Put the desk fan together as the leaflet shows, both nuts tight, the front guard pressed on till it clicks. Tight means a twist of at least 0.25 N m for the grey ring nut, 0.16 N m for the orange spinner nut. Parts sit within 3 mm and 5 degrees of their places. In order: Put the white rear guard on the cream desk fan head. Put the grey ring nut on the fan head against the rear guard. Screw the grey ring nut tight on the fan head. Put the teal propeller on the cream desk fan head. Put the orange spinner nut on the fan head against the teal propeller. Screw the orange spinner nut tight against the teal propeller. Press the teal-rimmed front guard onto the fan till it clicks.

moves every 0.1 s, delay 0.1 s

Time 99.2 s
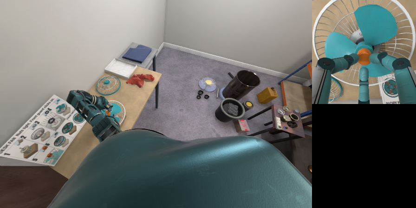C561 R407684333500600500418500443023t500480653i518510652m483510653e442623282

R501499499500440500500
R501500499500440500500
R501501500501440501500
R501501501500440501500
R501501501500444501500
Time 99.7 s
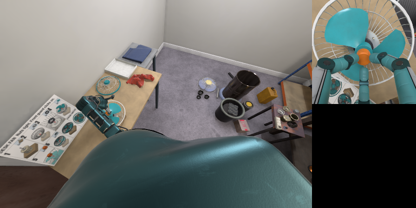C561 R407684333500600500515500401023t500480653i517510653m483510653e456638273

R500505501501465501500
R500509500501491501500
R500508499499521500500
R501506499499545500500
R500506500499557499500
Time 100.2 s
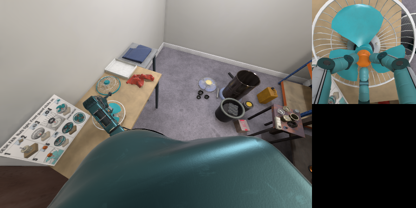C561 R406685333499600500534500406023t500480653i517510653m484509652e460640272

R500505501499561499500
R500505501500562499500i499500499m498501501
R500505500500562498500m498501502
R500505500500562498500
R501504501499559498500m498501502
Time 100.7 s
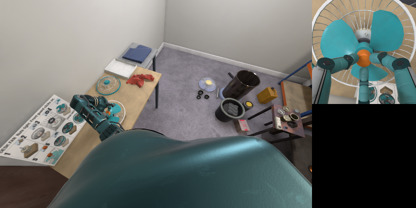C561 R406685333499600500432499427023t500480653i518510652m484509651e447631278

R502499501499539498500t500501499m497502502
R502495500499514499500
R501495500500482500500m498501502
R501496500500455500500m500500501
R501498498500443499500m501499499
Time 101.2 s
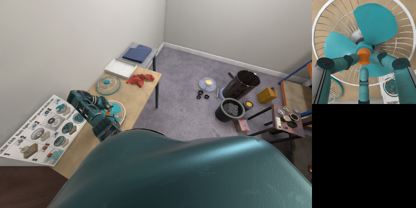C561 R407684332499600500417499445024t500481652i517510652m481511654e443623282

R501499498501440500500t500500501
R501501499500440500500
R501501501500440500500
R501500502500440500500
R501501501501443501500
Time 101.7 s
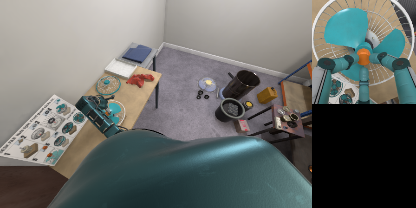C561 R407684333501600499513499401023t500481653i517510652m483510653e456637273

R501505500501463501500
R500509499500488501500
R500508499499518500500
R500506499499543500500
R500505500499557500500
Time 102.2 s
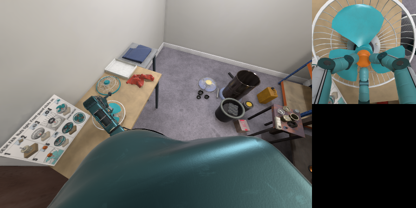C561 R406685333500600500536500407022t500480653i517510652m483510652e460640272

R500505500499561499500
R500505500500562499500
R500504500500562499500t500499500i500500501
R500504500499562498500
R500504500499560498500m499500502
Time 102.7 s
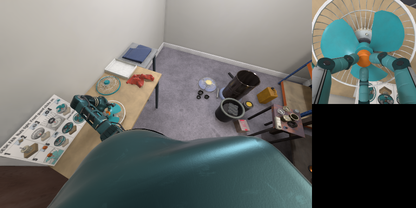C561 R406685333499600501434499425023t500480652i517510652m483510652e448631277

R501499500499542498500
R502494500499518499500
R502494500500505499500
Rt500501500m500500499
hold
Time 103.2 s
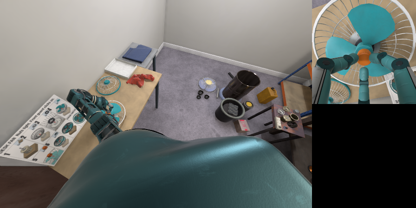C561 R407684333500600500406500465024t500480653i517510653m482510654e441621284

hold
R499500501500475500500
R499501501500450500500
R501501499500440500500
R501499499500440500500
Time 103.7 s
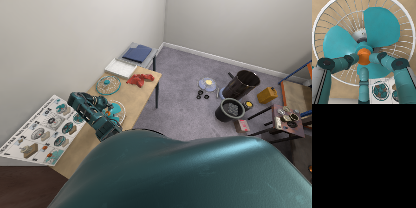C561 R407684333500600500432500427023t500480652i517510653m482510653e445627279

R502499499500440500500
R501500500500440501500
R501501501500440501500
R500502501501444501500
R500506501501465501500
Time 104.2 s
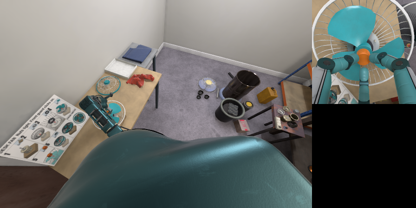C561 R407684333501600499526499403023t500480652i517510653m482510653e458639272

R500509500500491501500
R501507499499521500500
R501505499499545500500i500500499
R500505500500557499500
R499505500500561499500m500500501
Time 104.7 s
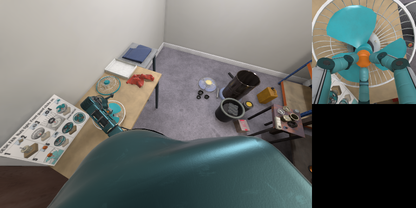C561 R406685333499600500514500401023t500480653i517510653m483510652e459639272

R500505500500562499500
R500504500500562499500
R500504500499562499500i499499500
R500503501499559498500
R501499501499539498500
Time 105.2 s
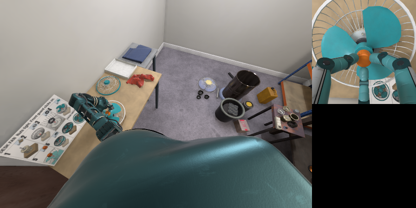C561 R406686333499600500417499444023t500480653i518510652m483510652e444627280

R502494500500513498500
R501494500500482499500
R500497499500456500500
R502499498500443500500
R502499499500440500500
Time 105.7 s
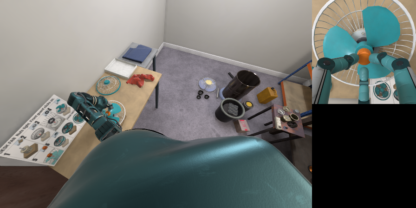C561 R407684333500600500430500428023t500480653i517510652m483510653e444627280

R501500500500440500500
R501501501500440500500
R501501501500440500500
R500501500501442501500
R500504500501462501500
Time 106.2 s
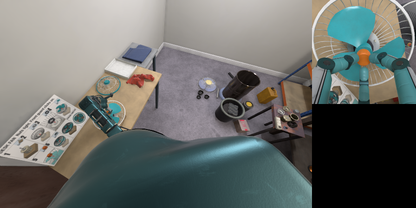C561 R407684333501600500533500406023t500480653i517510652m483510653e458639272

R501509500500488501500
R500508500499519501500
R501506499499543500500
R500506500499556499500
R500505501499561499500
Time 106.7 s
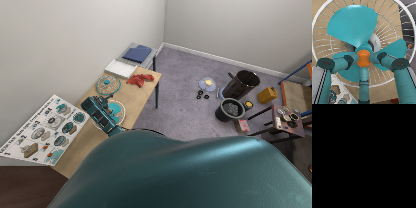C561 R406685333499600500517500401022t500480653i517510652m484509652e459639272

R500505500500562499500
R500505500500562498500m498501501
R500505501499562498500
R501504501499560498500
R501500500500542498500
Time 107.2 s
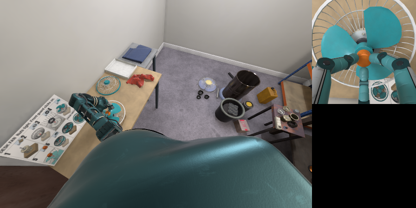C561 R406686333499600500419499442023t500480652i517510652m483510652e444627280

R501495500
R501494500499505499500
hold
Rm501500500
R501499499500500500500
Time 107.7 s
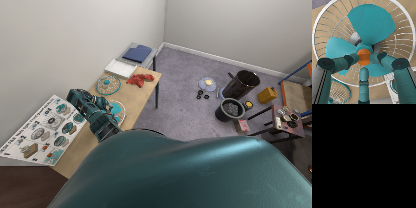C561 R407684333501600500406500465023t500480652i517510652m482510653e440620285

hold
hold
R499500501500475500500
R499500501500450501500
R501501499500441500500
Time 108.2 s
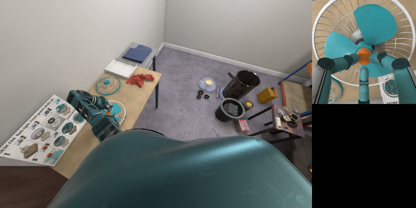C561 R407684333500600499418500443023t500480653i517510652m483510653e442623282

R502500499501440500500
R501500499501440500500
R501500500500440501500
R501500501500440501500
R501501501501444501500
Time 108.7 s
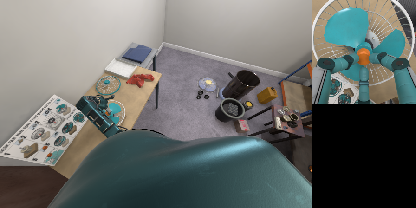C561 R407684333500600499514499401023t500480652i517510652m483510653e456637273

R500506501501464501500
R500510500500490501500
R501508499499522500500
R501506499499546499500
R500505500500557499500
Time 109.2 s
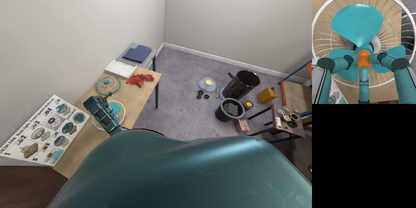C561 R406685333499600500543500410022t500480653i517510652m483510652e460640272

R500505501500560499500
R500505501500562499500i501500501m499501501
R500505501500562499500
R500505501500562499500m498501501
R500504501499559498500
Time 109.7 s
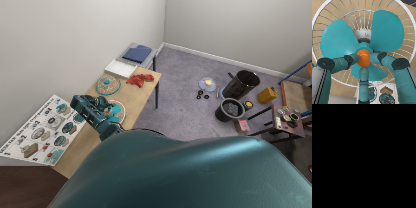C561 R406686333498600500432499427022t500480652i517510653m484509652e447631278

R501499500499539498500
R501494500500514498500
R500494500500482499500
R500497500500455500500i499500499
R502499498500443500500m501500500
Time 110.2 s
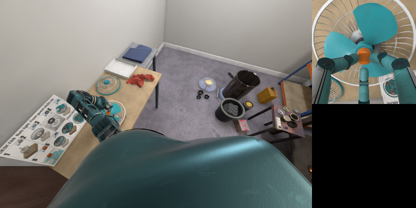C561 R407684333500600500412500453024t500480652i518510653m482510653e442623282

R502499499500440500500
R502500500500440500500
R501501501501440500500
R501501501501440500500
R501501500500443501500
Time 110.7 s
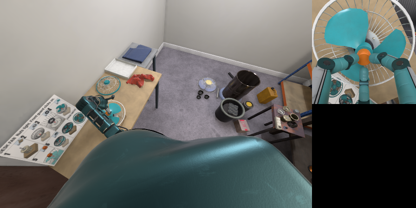C561 R407684333500600500501500400023t500480653i517510652m483510653e456637273

R501504500500462501500
R500508500500488501500
R500508500500519500500
R500506500499543500500
R500505500499556500500
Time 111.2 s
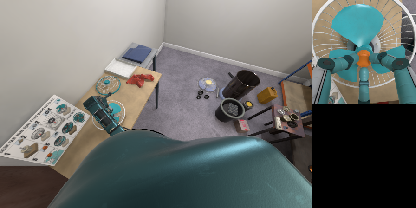C561 R406686333500600500536501407022t500480653i517510652m483510652e460640272

R500505500500561499500
R500505501500562498500
R500505501499562499500m499501501
R500504501499562499500
R500504500499560498500
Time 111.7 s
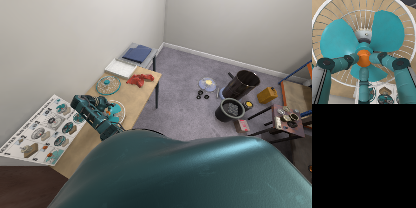C561 R406686333498600500433499425023t500480652i517510652m483510652e448631278

R501500500500542498500
R501494500500518498500
R501494500i499500501m499501501
Ri499500500
Rm501500500
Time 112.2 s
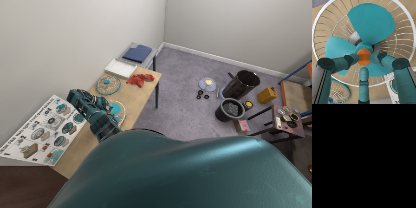C561 R407684333500600500406500465023t500480652i517510653m482510653e441621284

hold
R500499500500499500500
R499500501500480500500
R499501500500456500500
R501501499500444500500
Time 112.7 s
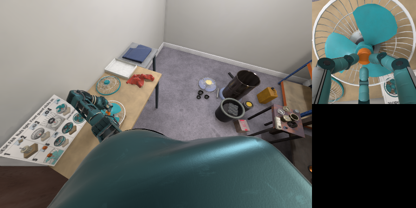C561 R407684333500600500416500446022t500480652i517510652m483510653e442623283

R502499499500441500500
R502499499500440500500
R501501500500439501500
R501501501500440501500
R500501501501441501500
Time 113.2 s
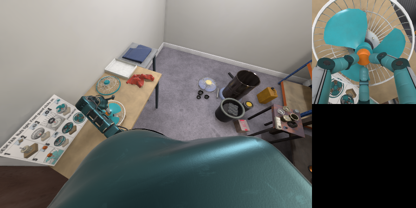C561 R407684333500600499499499400022t500480652i517510652m483510653e455637273

R500504500501460501500
R500509500
R501509499499516500500
R501506499499542500500
R500506500499556499500
